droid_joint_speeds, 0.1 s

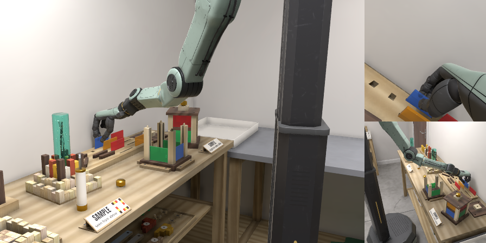R joints 46 27 53 44 -37 -57, 643 -424 40, 30 -8 -95, 92 -25 31, 1, tips 19 45 148, 31 65 150, 8 66 149, -13 48 75. Torso joints 834. Base. Camera -4 1083 467, 19 -96 -21, -98 -19 1

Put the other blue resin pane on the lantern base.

[0.01, -0.15, 0.69, -0.46, -0.44, 0.57, 1.00, 0.000, 0.000, 0.000, 0.000, 0.000, 0.000, 0.004, -0.010, -0.002, 0.000, 0.000, -0.017, 0.000, 0.000, 0.000, 0.00]
